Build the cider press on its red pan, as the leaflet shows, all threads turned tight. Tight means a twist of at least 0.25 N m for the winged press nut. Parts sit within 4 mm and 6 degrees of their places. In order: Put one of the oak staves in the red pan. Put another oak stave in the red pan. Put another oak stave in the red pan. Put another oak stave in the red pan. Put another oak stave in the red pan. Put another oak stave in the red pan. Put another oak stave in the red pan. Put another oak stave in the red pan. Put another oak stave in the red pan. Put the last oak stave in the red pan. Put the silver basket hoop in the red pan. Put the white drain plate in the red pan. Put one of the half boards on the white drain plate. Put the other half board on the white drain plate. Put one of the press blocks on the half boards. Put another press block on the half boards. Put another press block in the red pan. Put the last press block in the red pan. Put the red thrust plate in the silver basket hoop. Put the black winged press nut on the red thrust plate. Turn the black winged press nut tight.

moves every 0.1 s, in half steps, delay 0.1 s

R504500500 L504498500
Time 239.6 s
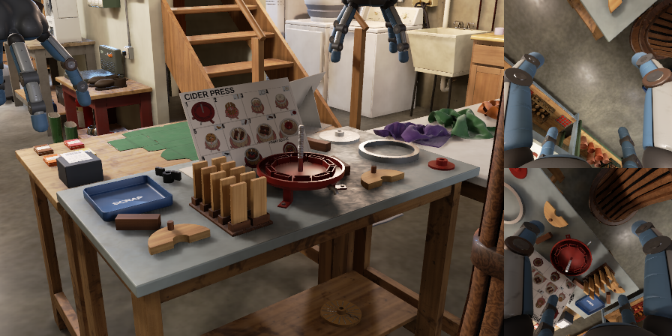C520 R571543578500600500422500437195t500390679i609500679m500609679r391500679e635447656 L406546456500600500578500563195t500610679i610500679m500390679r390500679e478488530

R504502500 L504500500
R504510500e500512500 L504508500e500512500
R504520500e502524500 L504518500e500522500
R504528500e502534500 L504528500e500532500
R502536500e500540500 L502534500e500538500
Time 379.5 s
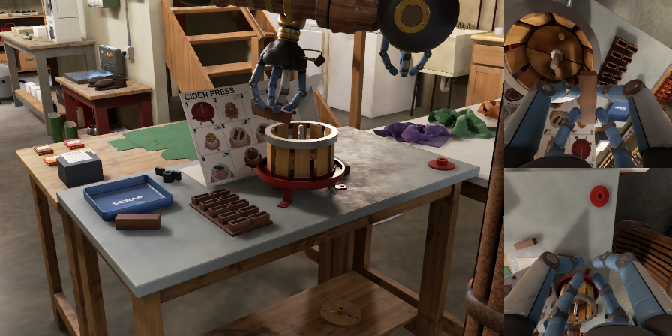C520 R614566641500600500480500402030t500475679i525500678m500525679r475500679e717506646 L518583604478596486512488401046t500533678i533499677m501467677r467501677e473498528

L562512495482544499500e536510553
L536522495490524499500e523516534
L510526495
L498518494
hold
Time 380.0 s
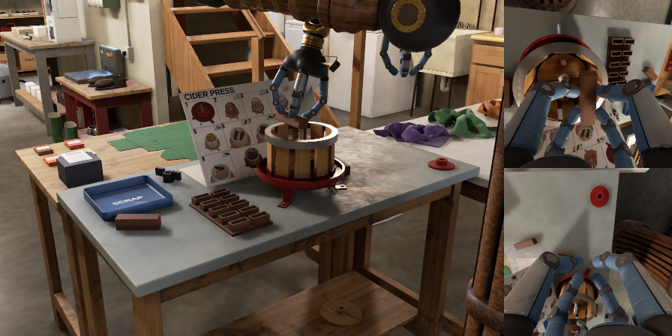C520 R614566641500600500480500402030t500475679i525500678m500525679r475500679e717506646 L529588604474595482485477404046t500533678i533499677m501467677r467501677e481500539

hold
hold
hold
L500498498
L502514498500502500500
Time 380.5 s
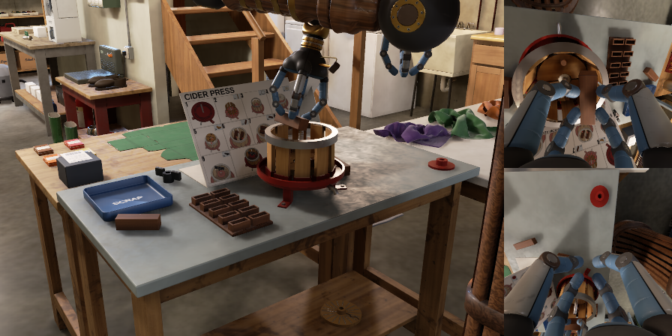C520 R614566641500600500480500402030t500475679i525500678m500525679r475500679e717506646 L529588604474595482485478404046t500533678i533499677m501467677r467501677e480500539

L506540500
L506564500500502500500
L504580498e509544515
L502576498
L500560498
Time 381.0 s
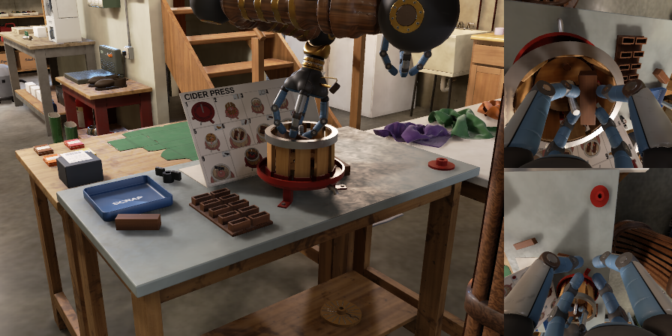C520 R613566641500600500480500402030t500475679i525500678m500525679r475500679e717506646 L530604604474595482484477404046t500533678i533499677m501467677r467501677e482508541

L500546496t500498499i498503499m497502499r502498499
L500536496t500500501i499500500m500501500r501500500
L500522496t500501500i501500500m500499500r499500500
L500508496t500501500i502500500m500498500r498500500
Lt500501499i501501500
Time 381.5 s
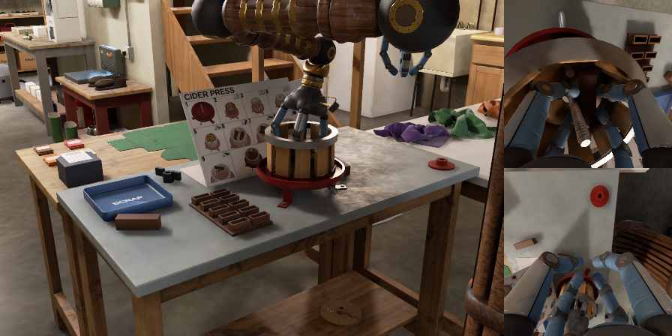C520 R614566641500600500480500402030t500475679i525500678m500525679r475500679e717506646 L530615604474595482484477404048t500535678i534499678m501466678r466501678e482516542

Lr499499500
hold
hold
hold
hold
L500496498496500504500
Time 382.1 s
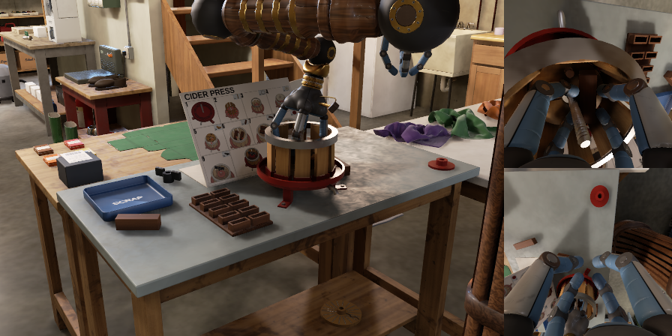C520 R614566641500600500480500402030t500475679i525500678m500525679r475500679e717506646 L530615604474595482484477404051t500536678i535499678m501465677r465501677e482517542

L498490498491500515500e529486534
L498488496488500521500e542482547
L498488496486500521500t500501501i502500501m499498501r499500501
L496488496489500517500t500502501r498500501
Li503500501m499498501
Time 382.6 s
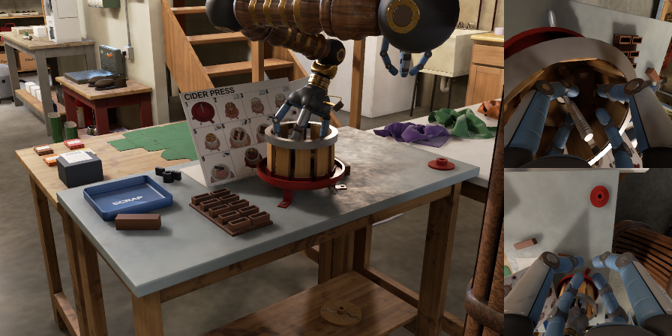C520 R614566641500600500480500402030t500475679i525500678m500525679r475500679e717506646 L529612604461588473488466407052t500536678i535499678m501464678r464501678e489513550

L500486496502500498500r498500500
L504464500505500492500
L510444503514500477500m500499500
L519432509529500458500t500501500i501501500e430478419
L519432509534500449500
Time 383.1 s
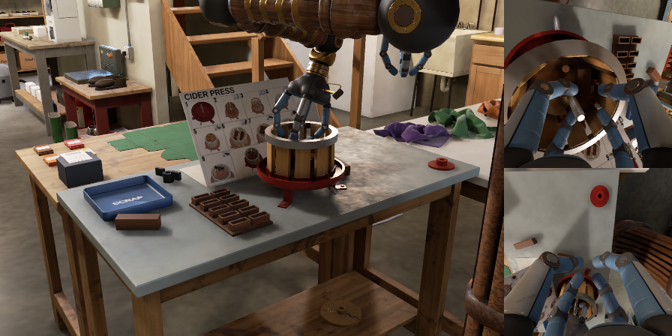C520 R614566641500600500480500402030t500475679i525500678m500525679r475500679e717506646 L531603605471593480485475404055t500537678i538499679m500463678r462501678e486510547

L515438507533500453500
L510458505524500466500
L504480502511500483500
hold
L502500500
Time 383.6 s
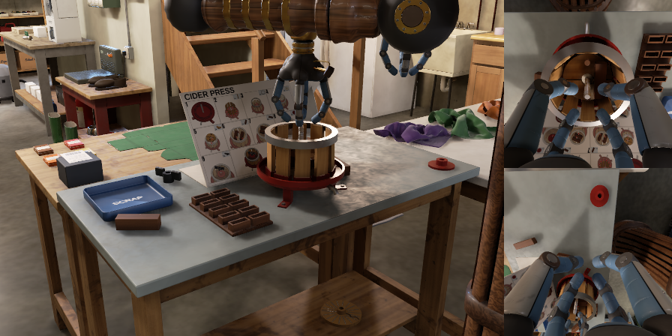C520 R613566641500600500480500402030t500475679i525500678m500525679r475500679e717506645 L535592608500600501481501402056t500538678i538500679m500462678r462501678e471511526

hold
hold
hold
hold
L500498496
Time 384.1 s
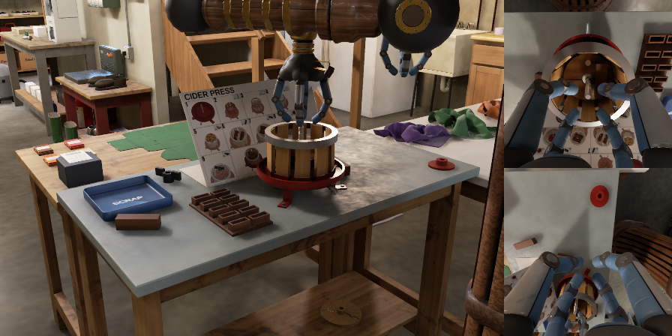C520 R613566641500600500480500402030t500475679i525500678m500525679r475500679e717506646 L535592608500600501481500402056t500538678i538500679m500462678r462501678e471512525

hold
hold
hold
R489516519500510500500t500497500i503500501m500502500r497500500 L486482475
R477538544500522500500t500492500i509500501m500508500r492500500 L468466450498500498500e476480454
R466554561500532500500t500486500i514500500m500513500r486500500 L450460428e466470426
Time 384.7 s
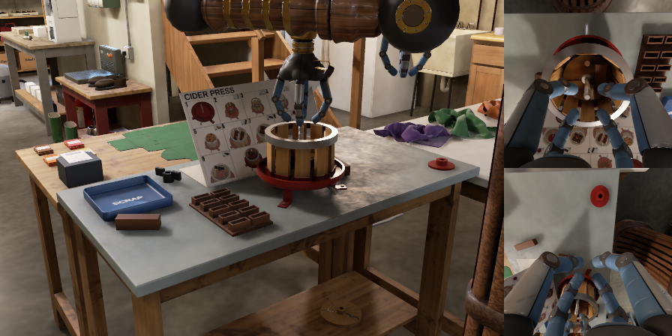C520 R613567643500600500477500403031t500475679i525500678m500525679r475500679e717507646 L534591606500600500481500402056t500538678i538500679m500462678r462501678e470511523

R459564573500538500500t500484500i517500500m500517500r483500500 L441460408
R454568578502540500500t500488500e450536524 L434460401
R452570578502540500500e442534524 L434460399
R450570578502542500500e442540522 L434464399
R447572574504542502500e435544521 L436464400
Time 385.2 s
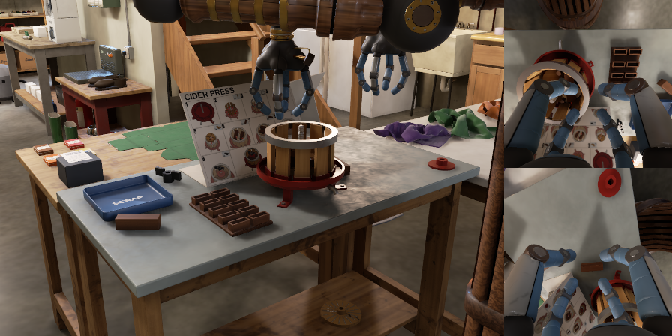C520 R601585664500600499445499417067t500456679i543500679m500543679r457500679e705516652 L518580582500600500481500402056t500538678i538500679m500462678r462501678e460503495

R443572570504542500500e429544519 L436466398
R439572569504542500500e417542520 L434466399
R433572565504542502500e415540516 L434466401
R430570561504542502500e409542513 L437468404
R428570560502542500500e404542507 L448472422
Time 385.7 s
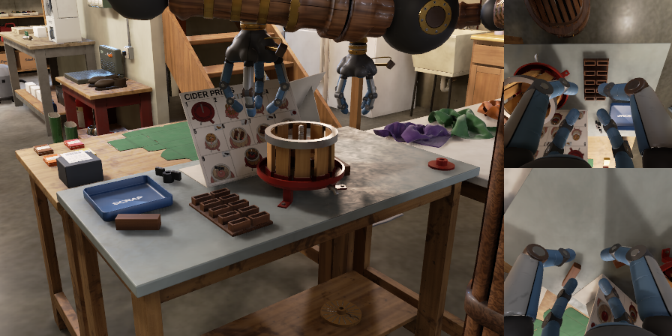C520 R585606684500600499416500445069t500456679i544500679m500544679r456500679e685528657 L500570555501600500481500402056t500538678i538500679m500462678r462501678e459499458

R426572558502542502500e398542504 L464480443
R424570554504540502500 L482488471
R428566550504538502500 L495496490
R441556541504532502500
R456540527504524502500
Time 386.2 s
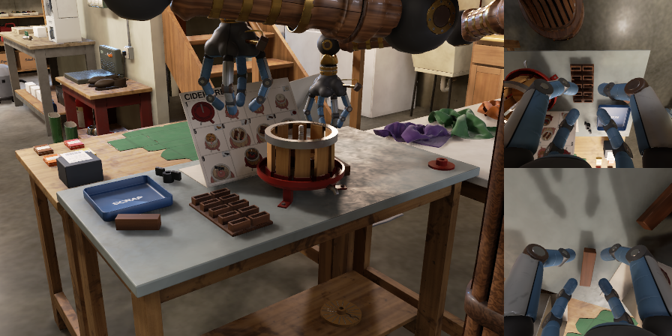C520 R564625700501600499402501481069t500456679i544500679m500544679r456500679e658539657 L491566542501600500481500402056t500538678i538500679m500462678r462501678e463498441

R477518514504512502500
R494502502502504502500
R502498498
L504498500
hold
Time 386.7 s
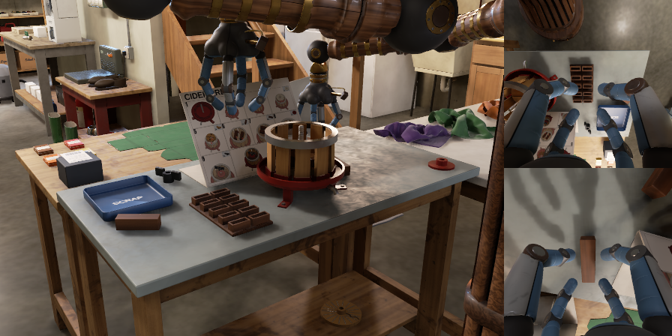C520 R558631704500600500400500493069t500456679i544500679m500544679r456500679e649542655 L491566542501600500481500402056t500538678i538500679m500462678r462501678e463498441

hold
R500498500 L502500502
R500498500 L504500504
hold
L504498500
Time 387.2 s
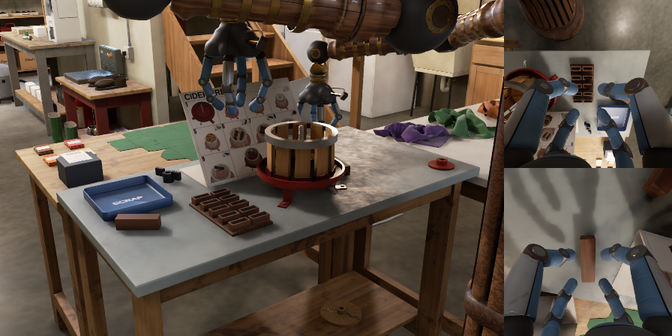C520 R558631704500600500400500493069t500456679i544500679m500544679r456500679e649542655 L491566542501600499481500402056t500538678i538500679m500462678r462501678e462498442

hold
hold
R502504500502498500500
R502514500502496500500
R502530498e480510496
R502538498t500503500i497500500m500497500r503500500
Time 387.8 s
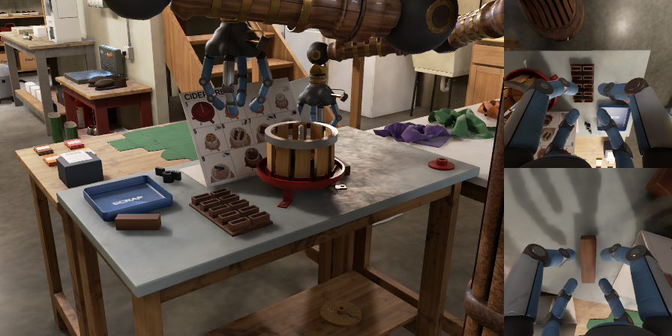C520 R558633704500600501400500491069t500456679i544500679m500544679r456500679e648543655 L492566542501600500481500402056t500538678i538500679m500462678r462501678e462498442

R502524498t500509500i491500500m500492500r509500500
Rt500512500i488500500m500488500r512500500
R502498498t500512500i487500500m500488500r513500500
Rt500502499i498500499m500498499r502500499
Rt500503498i495499497m500496497r505500497
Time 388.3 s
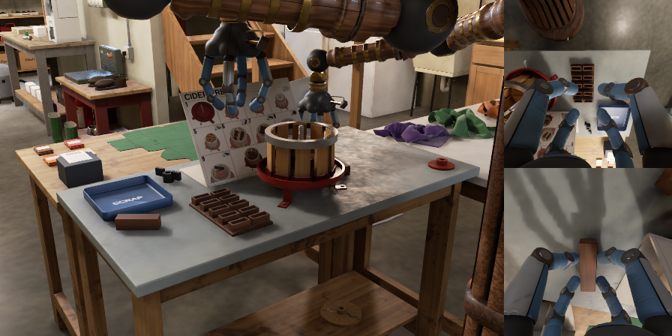C520 R558638704500600501400500491049t500466679i535500680m500535679r466500680e647544654 L492566543501600500481500402056t500538678i538500679m500462678r462501678e462498442

R502496498t500505496i492498495m499493495r508501495
R502478500t500505498m499493497r508501497
R506458496i493498497
R518440479500502498500r505502498
R533428457502504498500m498495499e547466515
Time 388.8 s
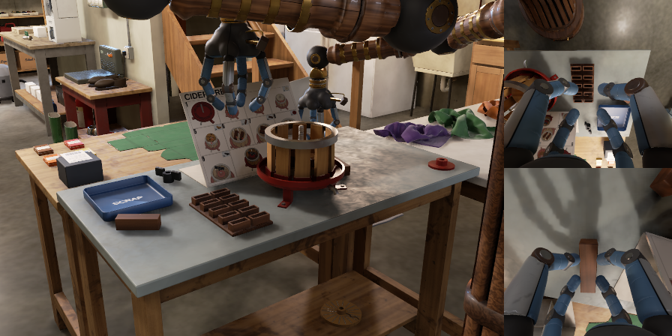C520 R558634704500600501400500491046t500467678i533501678m501533677r468499678e649543655 L491566543501600499481500402056t500538678i538500679m500462678r462501678e462498442

R549428434502506496500r505503498e567464513
R560436417502506494500e571470509
R561444409504506494500e570478503
R559446405504506494500i493496498e558476502
R553450400501508492500e542476501
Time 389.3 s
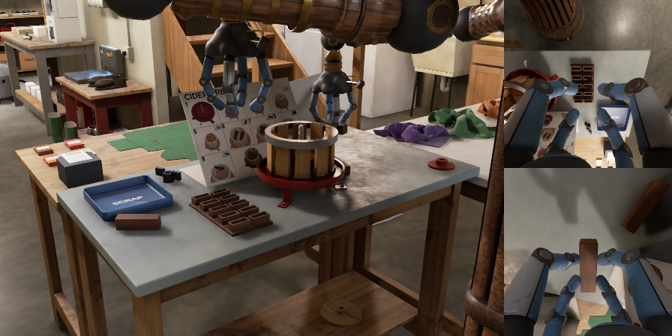C520 R571616686504600505400504496046t500467678i533501678m501533678r468499678e669534658 L492566542501600500481500402056t500538678i538500679m500462678r462501678e462498442

R544452394501508492500e530480500
R530452391503508492500e510482501
R516450389503510490500t500504498i493496497m497495498r505503498e484478505
R492450388503510490500e455478509
R470452390503508490500e423480510
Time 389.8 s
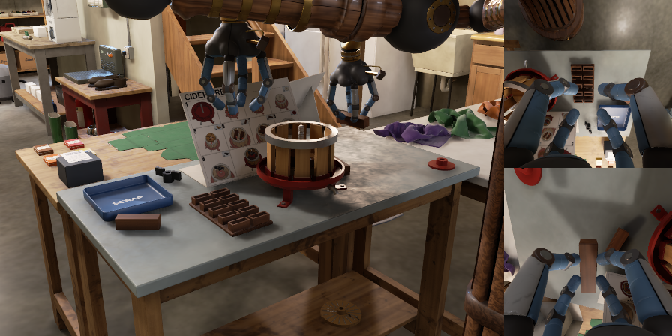C520 R581603657511599510401511505046t500467678i533501678m501533678r468499678e677527658 L492566543501600499481500402056t500538678i538500679m500462678r462501678e462498443

R448454398505508490500e396482508
R431458407505508492500e376482501
R419462414504508494500e369482494
R414464420504508494500e364484484
R410466429506508494500i493495497m496495498r505504498e364466476
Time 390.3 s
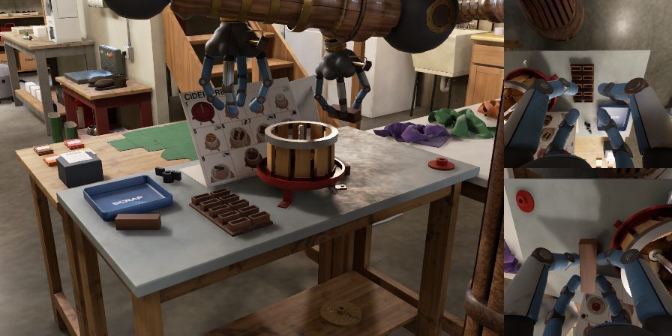C520 R566591630519597514402517514046t500467678i533501678m501533678r468499678e650521659 L491566543501600499481500402056t500538678i538500679m500462678r462501678e462498443

R411472433506506496500e369426468 Le498504504
R419480442504504496500e385408461
R432490455502504498500e407420459
R462508475e450464476
R492522495500500502500e481500491
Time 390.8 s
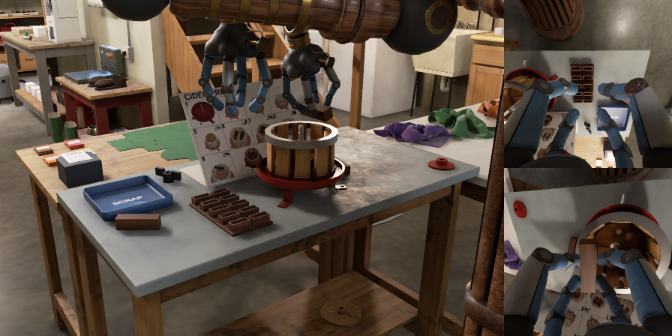C520 R543585613526595517405522520046t500467678i533500678m501533678r468499678e616503649 L491566542501600499481500402056t500538678i538500679m500462678r462501678e462498443

R504520504
R506506502
hold
R502498498
R502502498m495494497r505505498
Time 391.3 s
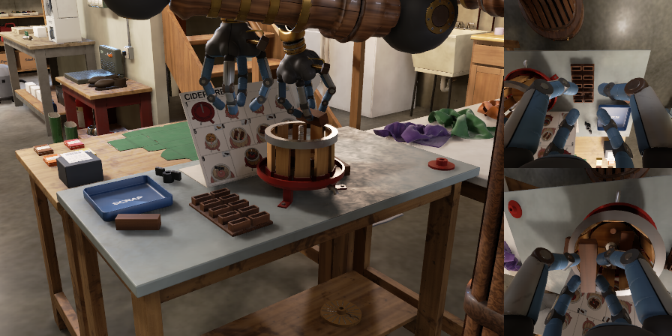C520 R541588612525595517405522520046t500467678i533500678m501533678r468499678e614503648 L492566543501600499481500402056t500538678i538500679m500462678r462501678e462498443

R500522496
R500548494498498502500
R500570496e492544499
R502578500e490544497
R504570500e490538495
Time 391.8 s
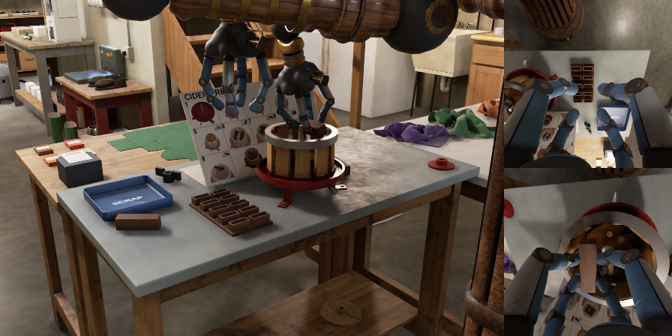C520 R540598611525595517404521519046t500467678i533500678m501533678r468499678e613509648 L491566542501600500481500402056t500538678i538500679m500462678r462501678e462498443

R504556500t500503499i495496498m496496499r504504499
R504542498t500501499i498498499m499498499r502502499
R504530498t500499500i501500500m500501500r499500500
R502516500t500499500i501500500m500501500r499500500
Rt500498500i502500500m499502500r498500500
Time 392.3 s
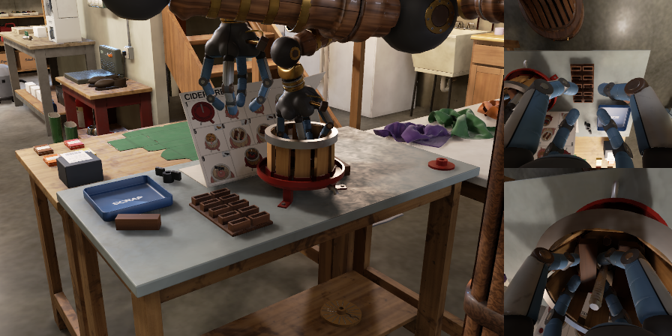C520 R540614611525595517404522519048t500466678i534501678m501534678r467499678e611518647 L491566542501600500481500402056t500538678i538500679m500462678r462501678e462498443

Rt500498500m499502500r498501500
Ri502499500r497501500
Rt500498500i502499500
Rm500502500r497500500
Rt500498501m500502501
Rr499500501
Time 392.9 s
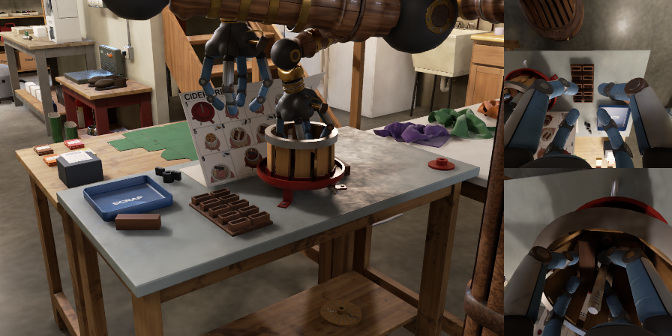C520 R540614611524595517404521519054t500463678i537500678m501536678r463500678e612518647 L491566542501600500481500402056t500538678i538500679m500462678r462501678e462498443

R504496500505500492500r499500501
R504492500513500481500i501500500m499500500r499500501
R502490500516500477500
R502490500516500477500
R502492502511500485500
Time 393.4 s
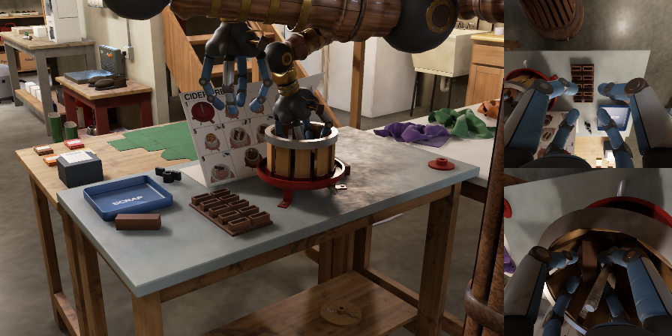C520 R541613612535590524407530521057t500462679i538500678m500538679r462500679e603517642 L491566542501600499481500402056t500538678i538500679m500462678r462501678e462498443

R504494502e487496491
R504478498496500506500e506484506
R498456494491500515500e525474518
R489438491478500530500e565478539
R483428487467500547500e607482558
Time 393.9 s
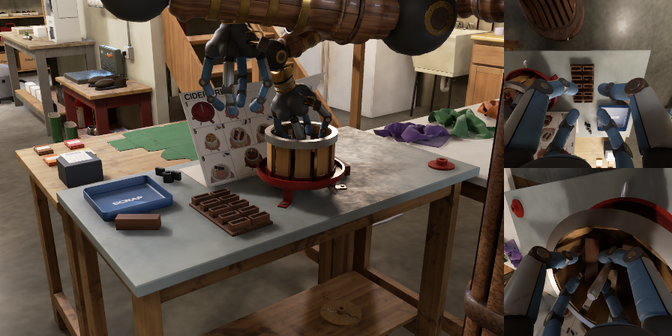C520 R540607611537590525408532522056t500462679i538500678m500538679r462500679e602513642 L492566543501600499481500402056t500538678i538500679m500462678r462501678e462498443

R487436489466500551500
R489444491471500544500
R494466494482500525500
R498488498493500509500
hold
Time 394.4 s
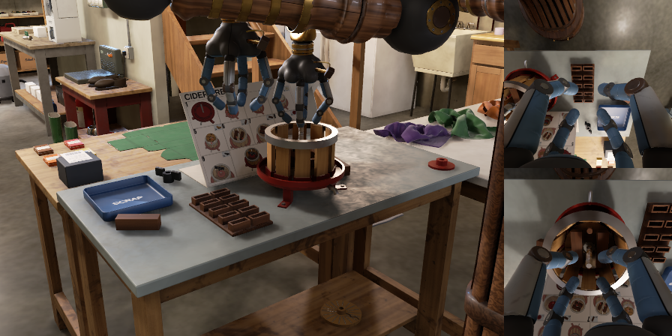C520 R535592608500600501402500517056t500462679i538500678m500538679r462500679e627512654 L492566543501600500481500402056t500538678i538500679m500462678r462501678e462498443

hold
hold
hold
R508498499
R508498499
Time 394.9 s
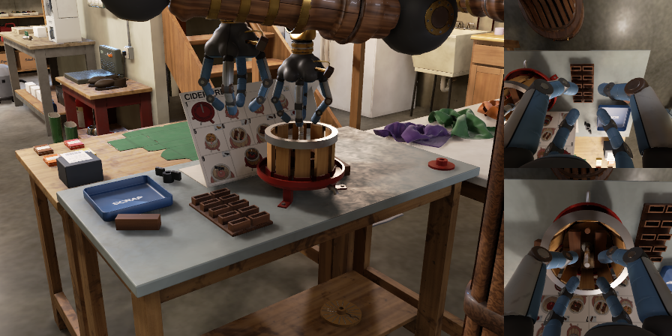C520 R534592608500600500402500517056t500462679i538500678m500538679r462500679e628513654 L491566542501600500481500402056t500538678i538500679m500462678r462501678e462498443

hold
hold
R531496514500504500500t500499500i501500500m500501500r499500500
R560494530498508500500t500494500i506500500m500506500r494500500e561496517
R584490548498510500500e590488521
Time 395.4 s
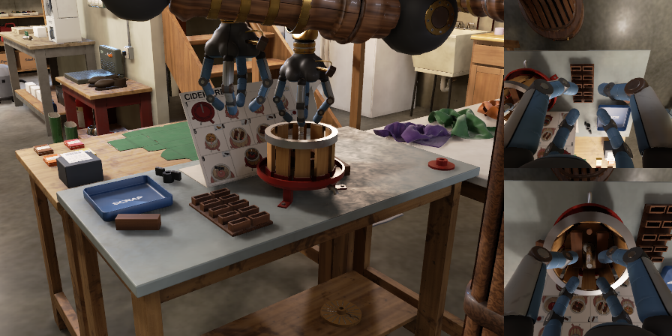C520 R537592609500600500402500519057t500462679i538500678m500538679r462500679e631513655 L491566542501600500481500402056t500538678i538500679m500462678r462501678e462498443

R599490561500512500500e608492520 L506496502500500502500
R594500575500516500500e609502514 L504498500
R581514584500516500500e603508508
R563536590500514498500e578518502
R547558589500514498500e558532500 Le498502506
